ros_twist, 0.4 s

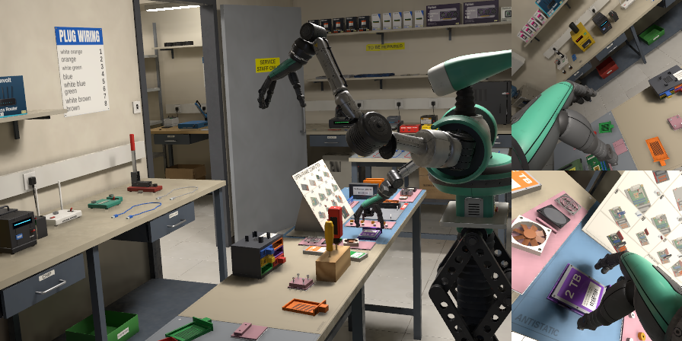R 418 -453 50, 0 0 -100, 100 -2 0, 88, tips 15 -5 125, 24 98 125, 6 98 125, -10 41 66, -22 39 60. L 482 331 624, 0 0 -100, -100 1 0, 96, tips 15 12 123, 21 -106 124, 4 -106 125, -13 -107 122, -28 -104 102. Base. Camera -167 2068 763, 39 -90 -18, -92 -39 -6

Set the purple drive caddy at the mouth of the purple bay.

right_twist: {linear: {x: 0.000, y: 0.001, z: -0.029}, angular: {x: 0.00, y: 0.00, z: 0.03}}
right_gripper: {position: 0.088}
right_thumb: {thumb_x: 0.000, thumb_y: 0.000, thumb_z: 0.000}
right_index: {index_x: 0.000, index_y: 0.000, index_z: 0.000}
right_middle: {middle_x: 0.000, middle_y: 0.000, middle_z: 0.000}
right_ring: {ring_x: 0.000, ring_y: 0.000, ring_z: 0.000}
right_little: {little_x: 0.000, little_y: 0.000, little_z: 0.000}
left_twist: {linear: {x: 0.000, y: 0.000, z: 0.000}, angular: {x: 0.00, y: 0.00, z: 0.00}}
left_gripper: {position: 0.096}
left_thumb: {thumb_x: 0.000, thumb_y: 0.000, thumb_z: 0.000}
left_index: {index_x: 0.000, index_y: 0.000, index_z: 0.000}
left_middle: {middle_x: 0.000, middle_y: 0.000, middle_z: 0.000}
left_ring: {ring_x: 0.000, ring_y: 0.000, ring_z: 0.000}
left_little: {little_x: 0.000, little_y: 0.000, little_z: 0.000}
cmd_vel: {linear: {x: 0.000, y: 0.000}, angular: {z: 0.000}}
